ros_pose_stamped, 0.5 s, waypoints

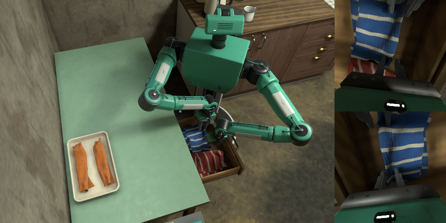R 299 45 715, 16 -3 -99, 62 -77 12, 26. L 396 127 715, -2 -16 -99, -63 77 -11, 26. Base. Camera 1273 153 2139, -57 -20 -80, -36 93 2
right_pose: {position: {x: 0.2989, y: 0.0453, z: 0.7151}, orientation: {x: 0.938, y: 0.336, z: 0.071, w: 0.039}}
right_gripper: {position: 0.0258}
left_pose: {position: {x: 0.3965, y: 0.1270, z: 0.7153}, orientation: {x: 0.333, y: -0.939, z: 0.074, w: 0.037}}
left_gripper: {position: 0.0264}
base: {forward: 0.0000, left: 0.0000, turn_left: 0.000}

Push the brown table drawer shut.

right_pose: {position: {x: 0.2870, y: 0.0622, z: 0.7401}, orientation: {x: 0.941, y: 0.334, z: 0.052, w: -0.008}}
left_pose: {position: {x: 0.3846, y: 0.1439, z: 0.7403}, orientation: {x: 0.337, y: -0.940, z: 0.025, w: 0.053}}
base: {forward: 0.0000, left: 0.0000, turn_left: 0.001}
